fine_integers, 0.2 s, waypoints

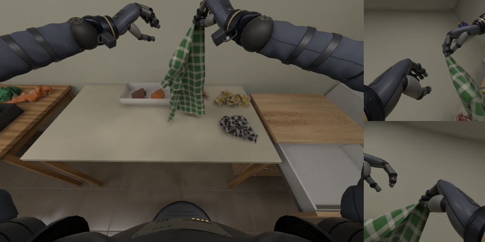R 662 -54 1372, 73 47 -50, 41 28 87, 0, tips 12 45 124, 22 50 126, 3 51 127, -13 47 121, -28 49 109. L 666 102 1341, 55 -60 -57, -39 42 -82, 28, tips 15 -26 124, 21 -69 125, 4 -69 125, -13 -65 122, -28 -68 110. Base. Head 0 50. Camera 127 0 1473, 64 0 -77, 0 -100 0
66166,-5408,137197,11233,20839,12040,0,1238,4501,12416,2170,4973,12550,300,5081,12719,-1275,4709,12148,-2773,4902,10935,66640,10234,134141,-9240,23523,-12254,2810,1473,-2558,12431,2120,-6854,12499,389,-6881,12533,-1273,-6549,12179,-2814,-6837,10960,0,0,0,-12,8746

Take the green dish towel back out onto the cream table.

66047,-5406,137109,11286,20843,12108,0,2020,8371,10142,1833,2705,11357,539,3533,11876,-1275,4777,12147,-2779,4895,10935,66617,10101,134157,-9293,23478,-12202,3141,1435,-2305,12413,2127,-6982,12497,413,-7101,12582,-1272,-7011,12178,-2774,-7211,10873,0,0,-10,-12,8751
